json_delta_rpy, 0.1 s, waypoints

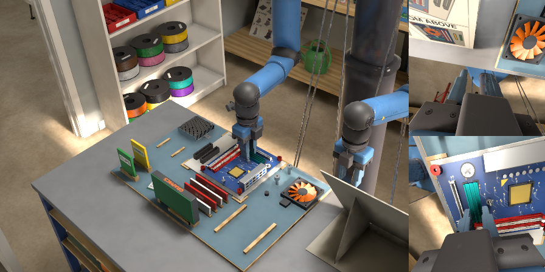R 356 -132 48, 0 0 -100, 100 0 0, 22. L 290 193 85, 0 0 -100, 1 -100 0, 38. Base. Camera 1231 686 1088, -51 -59 -63, -71 70 -9

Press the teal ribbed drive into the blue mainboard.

{"right": {"position": {"x": 0.1, "y": -0.1, "z": -0.2}, "rotation": {"roll": 0.1, "pitch": 0.9, "yaw": -0.1}, "grip": 0.27}, "left": {"position": {"x": 0.4, "y": -1.1, "z": -0.2}, "rotation": {"roll": 0.2, "pitch": 0.3, "yaw": -0.6}}, "base": {"forward": 0.0, "left": 0.2, "turn_left": 0.0}}
